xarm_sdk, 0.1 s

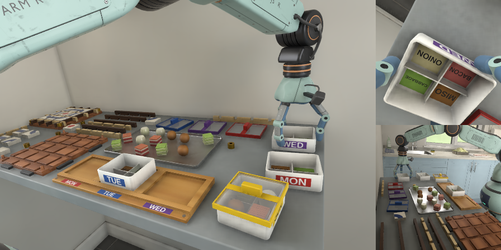R 641 -163 890, -1 0 -100, -32 95 0, 94, tips 0 -56 147, 48 26 147, -48 26 147. Base. Camera 63 -368 1146, 66 67 -34, 68 -73 -11
arm.set_servo_cartesian([640.9, -163.5, 889.8, 179.9, -0.4, -161.5])
arm.set_gripper_position(561)
arm.move_thumb(0.0, -55.8, 146.9)
arm.move_index(48.1, 25.6, 146.6)
arm.move_middle(-47.9, 25.7, 146.6)
base.move(0.0, 0.0, 0.0)

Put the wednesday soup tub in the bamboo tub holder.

arm.set_servo_cartesian([639.9, -163.5, 891.8, 179.9, -0.4, -161.5])
arm.set_gripper_position(471)
arm.move_thumb(0.0, -53.3, 147.0)
arm.move_index(40.7, 23.4, 146.5)
arm.move_middle(-40.7, 23.5, 146.5)
base.move(-0.1, 0.0, 0.0)
